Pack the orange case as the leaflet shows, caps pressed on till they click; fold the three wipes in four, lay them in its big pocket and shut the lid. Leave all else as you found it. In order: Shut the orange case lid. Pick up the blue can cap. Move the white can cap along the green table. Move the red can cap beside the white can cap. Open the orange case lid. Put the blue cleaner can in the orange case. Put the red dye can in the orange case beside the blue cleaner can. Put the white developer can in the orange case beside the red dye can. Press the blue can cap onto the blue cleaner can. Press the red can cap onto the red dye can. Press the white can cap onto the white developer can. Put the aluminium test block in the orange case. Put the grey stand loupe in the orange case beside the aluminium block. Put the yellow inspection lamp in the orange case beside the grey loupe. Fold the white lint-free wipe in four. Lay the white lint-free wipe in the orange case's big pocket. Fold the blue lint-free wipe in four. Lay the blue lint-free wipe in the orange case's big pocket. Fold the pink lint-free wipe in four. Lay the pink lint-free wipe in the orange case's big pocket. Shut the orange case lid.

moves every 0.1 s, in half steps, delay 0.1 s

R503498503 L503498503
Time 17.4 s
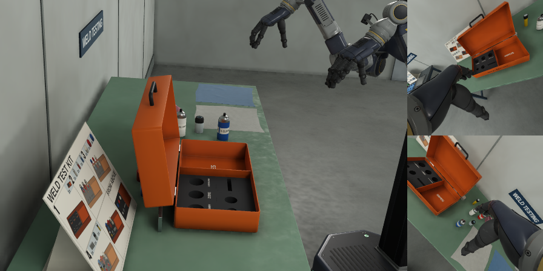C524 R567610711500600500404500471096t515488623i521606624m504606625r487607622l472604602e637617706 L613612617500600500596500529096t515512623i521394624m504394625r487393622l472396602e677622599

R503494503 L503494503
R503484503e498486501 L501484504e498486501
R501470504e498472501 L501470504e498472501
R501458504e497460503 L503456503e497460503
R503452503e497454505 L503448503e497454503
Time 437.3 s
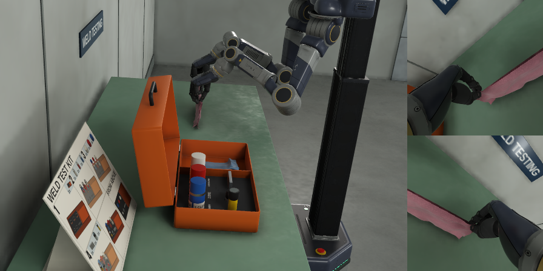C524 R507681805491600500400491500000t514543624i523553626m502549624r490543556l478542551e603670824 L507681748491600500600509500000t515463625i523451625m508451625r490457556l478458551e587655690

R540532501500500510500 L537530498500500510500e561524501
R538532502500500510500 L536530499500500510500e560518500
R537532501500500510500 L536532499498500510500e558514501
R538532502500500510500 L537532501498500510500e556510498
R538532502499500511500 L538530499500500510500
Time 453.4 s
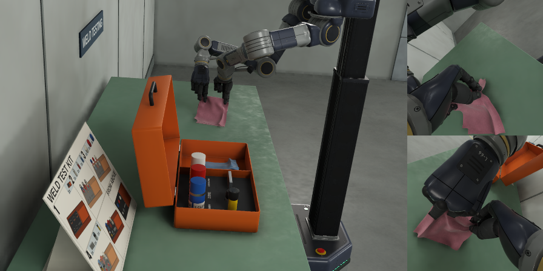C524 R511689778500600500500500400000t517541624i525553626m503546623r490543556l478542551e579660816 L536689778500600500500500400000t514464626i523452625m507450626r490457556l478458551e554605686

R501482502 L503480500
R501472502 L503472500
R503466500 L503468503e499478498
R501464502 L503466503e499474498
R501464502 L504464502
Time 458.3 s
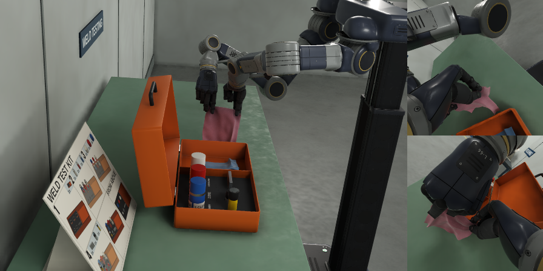C524 R516668690500600500500500400000t517541624i525553626m503546623r490543556l478542551e577654726 L541668690500600500499500400000t514464626i523452625m507450626r490457556l478458551e560591595

hold
hold
hold
hold
hold
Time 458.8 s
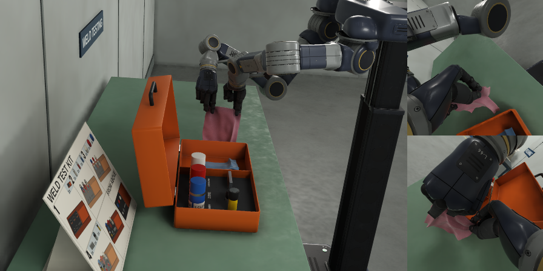C524 R516668690500600500500500400000t517541624i525553626m503546623r490543556l478542551e578654726 L541668690500600500499500400000t514464626i523452625m507450626r490457556l478458551e561591595

hold
hold
hold
hold
hold
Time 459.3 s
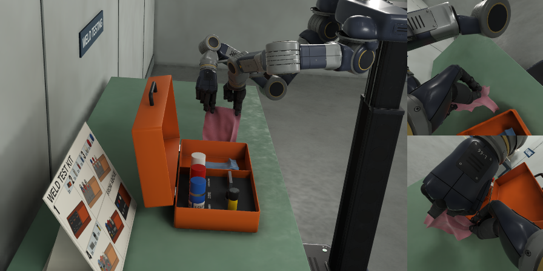C524 R516668691500600500500500400000t517541624i525553626m503546623r490543556l478542551e578654726 L541668690500600500499500400000t514464626i523452625m507450626r490457556l478458551e561591595

hold
hold
hold
hold
hold
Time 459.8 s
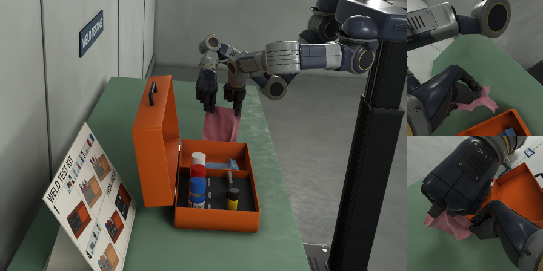C524 R516668691500600500500500400000t517541624i525553626m503546623r490543556l478542551e578654726 L541668690500600500499500400000t514464626i523452625m507450626r490457556l478458551e561591595

R497504497 L497506497
R491512492 L491512492
R485518489 L484520490
R482522484 L480524485
R482522481 L482522481
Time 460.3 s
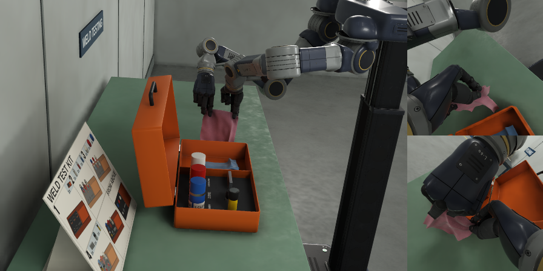C524 R514671688500600500500500400000t517541624i525553626m503546623r490543556l478542551e577654726 L538671689500600500499500400000t514464626i523452625m507450626r490457556l478458551e561594594

R486518477 L486518477501498502500
R493512472 L490512472
R496508467 L495508465e514506483
R496506464498500501500 L497506466e516506482
R498506463 L498508463e519510479
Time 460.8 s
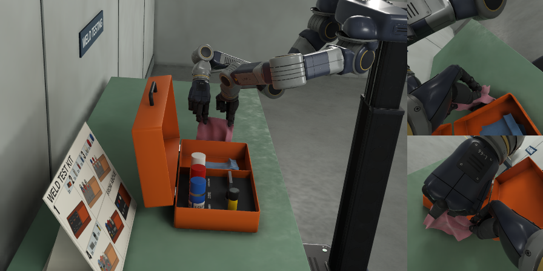C524 R510676681500600500500500400000t517541624i525553626m503546623r490543556l478542551e575652724 L535675681500600500500500400000t514464626i523452625m507450626r490457556l478458551e564599590

R498506463 L498508463
R499508464 L499508464
R499510467 L499510467
R500514469 L499514467
R501518470 L500520469
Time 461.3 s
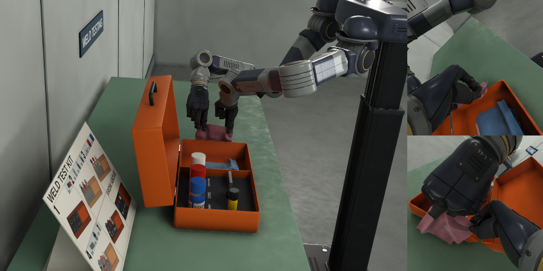C524 R509678670500600500500500400000t517541624i525553626m503546623r490543556l478542551e574650720 L534678671500600500500500400000t514464626i523452625m508450626r490457556l478458551e570602584

R501522470 L501524470
R503522472 L503524472e512514493
R503522472 L503522472
R503522472 L501520470
R501522470 L503522469
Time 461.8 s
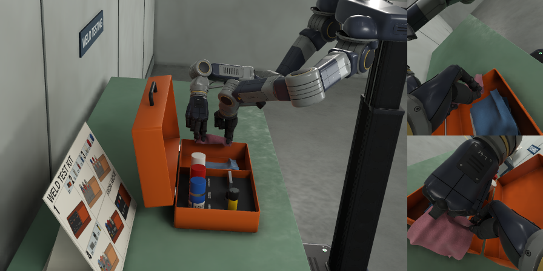C524 R509685662500600500500500400000t517541624i525553626m503546623r490543556l478542551e575648717 L534685662500600500500500400000t514464626i523452625m508450626r490457556l478458551e575606580

R501520470 L503520469
R503516469 L503518469
R502514467 L502516467e514506491
R503512466 L503512466
R502508465 L500508466
